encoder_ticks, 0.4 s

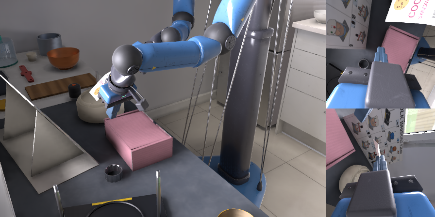R joints -46 0 101 -55 -57 -30, 530 34 1029, 92 -3 -39, 39 -1 92, 0. L joints 4 26 72 28 -94 -82, 606 146 957, 7 -46 -88, -99 -16 1, 0. Torso joints 795. Base. Camera 907 920 1421, -46 -74 -48, -84 54 -1
1522,2043,3191,1428,1396,1710,0,2090,2343,2863,2365,973,1119,0,795,0,0,2048

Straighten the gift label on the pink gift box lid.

1524,2042,3192,1430,1398,1709,0,2088,2345,2860,2364,974,1120,0,795,-28,68,2048
